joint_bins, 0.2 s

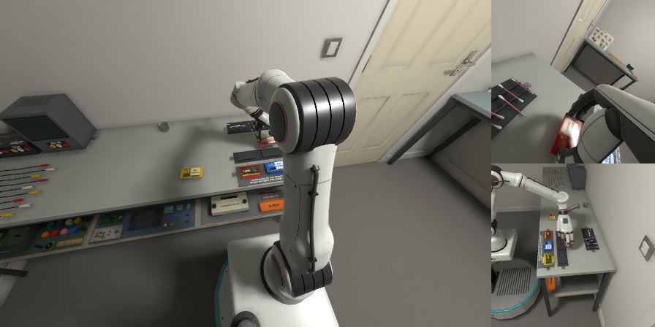R joints -6 19 101 -64 81 89, 620 -77 62, 3 -1 -100, 4 -100 1, 75, tips 21 17 177, 34 111 178, 9 115 178, -14 61 80, -31 59 72. Torso joints 376. Base. Camera 16 144 636, 62 -10 -78, -16 -99 0

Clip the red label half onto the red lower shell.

112 110 153 129 134 143 113 128 128 128 128 128 128 128 128 128 128 128 128 128 128 128 128 128 128 128
